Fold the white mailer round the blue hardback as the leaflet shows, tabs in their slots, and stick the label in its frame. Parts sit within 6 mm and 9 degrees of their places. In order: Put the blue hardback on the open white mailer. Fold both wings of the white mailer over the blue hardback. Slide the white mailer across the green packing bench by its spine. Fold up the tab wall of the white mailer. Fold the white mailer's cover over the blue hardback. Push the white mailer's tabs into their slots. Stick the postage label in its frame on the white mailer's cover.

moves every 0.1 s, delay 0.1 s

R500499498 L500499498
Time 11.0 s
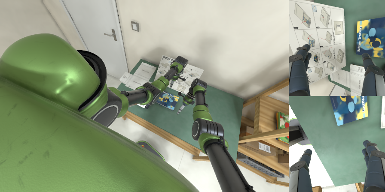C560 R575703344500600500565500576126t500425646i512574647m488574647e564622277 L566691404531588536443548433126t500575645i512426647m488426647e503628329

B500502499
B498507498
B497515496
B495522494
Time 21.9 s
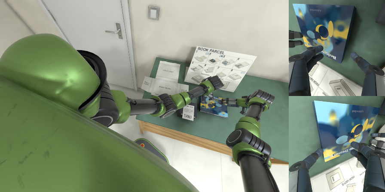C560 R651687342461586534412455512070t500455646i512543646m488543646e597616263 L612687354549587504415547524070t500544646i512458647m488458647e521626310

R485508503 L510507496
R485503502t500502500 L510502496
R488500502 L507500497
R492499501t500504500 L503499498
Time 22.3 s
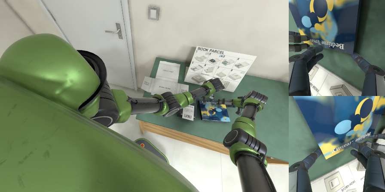C560 R647690343462586534411456512072t500453645i512543646m488543646e595618263 L616690354549587505415547524070t500545646i512458647m488458647e525622311

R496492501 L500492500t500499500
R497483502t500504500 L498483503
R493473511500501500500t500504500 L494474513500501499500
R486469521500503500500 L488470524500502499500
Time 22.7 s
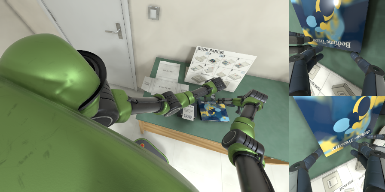C560 R646687344461586534411455512070t500455645i512543646m488543646e594619263 L616687354549587505415547524070t500544646i512458647m488458647e525621310

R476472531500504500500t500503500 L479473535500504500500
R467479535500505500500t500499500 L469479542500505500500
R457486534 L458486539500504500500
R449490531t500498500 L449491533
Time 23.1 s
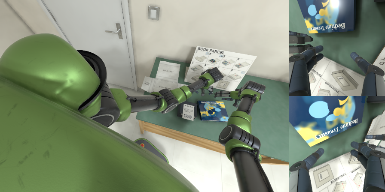C560 R638679354463586536412455517068t500458645i512543646m488543646e591618267 L609678366550587502416547527070t500544646i512458647m488458647e522622315

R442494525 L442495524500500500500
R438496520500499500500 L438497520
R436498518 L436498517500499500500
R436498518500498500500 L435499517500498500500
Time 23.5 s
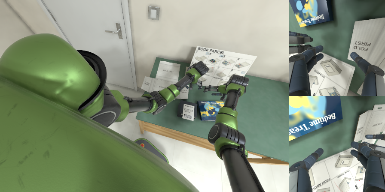C560 R619677363464586536412456517069t500456645i512543646m488543646e582621270 L590677375550587502417548528070t500544646i512458647m488458647e510631317

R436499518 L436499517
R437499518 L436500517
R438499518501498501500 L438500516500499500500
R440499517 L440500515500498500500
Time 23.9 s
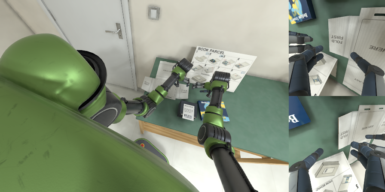C560 R597677370463586536412456516069t500456645i512543646m488543646e571625271 L568677381550586502416548527070t500544646i512458647m488458647e497639315

R441501516500498500500 L441501514
R443502515500498500500 L442502513501498501500
R444503515500497500500 L443504512501498501500
R446504514 L445505512500497501500
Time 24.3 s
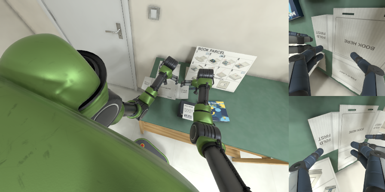C560 R577677376462586535411456513069t500456645i512543646m488543646e563625274 L547677386550586504416548525070t500544646i512458647m488458647e486644313

R451504512500498500500 L450504510
R457504510500498501500 L457504509500498500500
R469502507 L469503506
R479501505 L479501504
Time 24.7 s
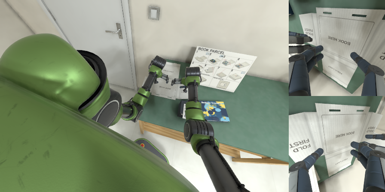C560 R561679380461586534411456511069t500456645i512543646m488543646e556624277 L531679390550586505415548522070t500544646i512458647m488458647e479647310

R489500502 L489500501
L495500499500499501500
hold
hold
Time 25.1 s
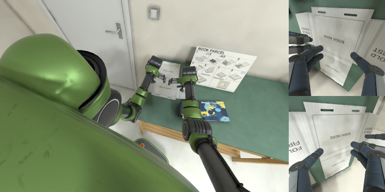C560 R557679381461586534411455511069t500456645i512543646m488543646e554623278 L527680391550587505415547522070t500544646i512458647m488458647e477647310

L500499499
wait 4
R501500498 L501499498
R502500497 L502499498
hold
R501499498 L501499498
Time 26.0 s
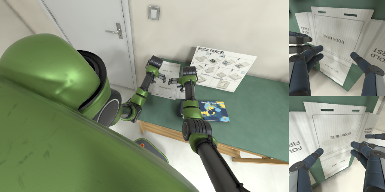C560 R557680381461586534411455511069t500456645i512543646m488543646e554623278 L527680391549587505415547522070t500544646i512458647m488458647e477647310

hold
hold
R522496490497498500500 L523498492500502500500
R545494482495496500500 L545496486499505500500
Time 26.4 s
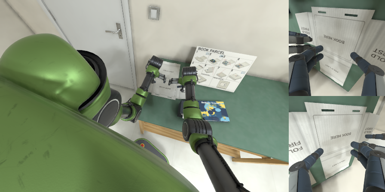C560 R557680381461586534411455511069t500456645i512543646m488543646e554623278 L527680391549587505415547522070t500544646i512458647m488458647e477647310

R563492474493495500500 L559496481499506501500
R567493470493495501500 L558496479499507501500
R566493468493494501500 L555498477499507501500
R564494466494494501500 L554498474499508501500
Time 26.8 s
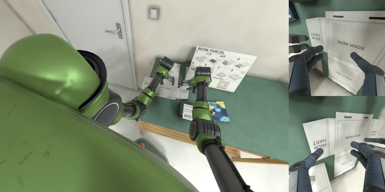C560 R577678373458588525411455509069t500456645i512543646m488543646e562623277 L546679385549587501416547527070t500544646i512458647m488458647e483645312

R563494465495494501500 L554498471499509502500
R562496462495494501500 L555498469499510502500
R561497461496493501500 L554499467499510502500
R560498459497493501500 L553500464499511502500
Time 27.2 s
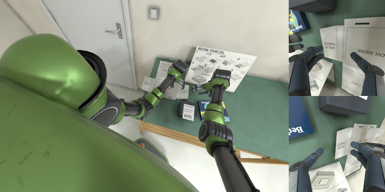C560 R599676361456588516411454506069t500456645i512543646m488543646e572622274 L565679375546589495418545535070t500544646i512458647m488458647e493642312

R559499458498493500500 L551500462500511502500
R557501456498493500500 L549501460500511502500
R556502455499493499500 L546501458500512501500
R555503453499493499500 L545501456500512501500
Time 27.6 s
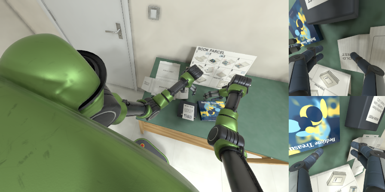C560 R619676346454588509411454499069t500456645i512543646m488543646e582623269 L582679362542590488422543546070t500544646i512458647m488458647e502638311

R554504452500493498500 L543501454501512502500
R551505452500494498500 L541501454501512502500
R546506454501494498500 L535502456501512502500
R539505459501495497500 L529501461501510501500
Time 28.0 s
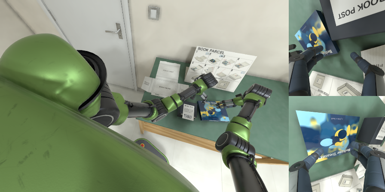C560 R638678330455589506411455492069t500456645i512543646m488543646e589624261 L597680347538591483428540557070t500544646i512458647m488458647e511635307

R528504469500496498500 L521501470500508501500
R518502479500497498500 L513500479500505500500
R509501489 L506500489500503500500
R503500495 L502499495
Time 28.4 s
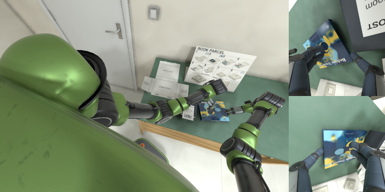C560 R648680320456590504411457487069t500456645i512543646m488543646e593625256 L604681337535592481433539564070t500544646i512458647m488458647e516632304

L500499498
R499499499
hold
L499499500
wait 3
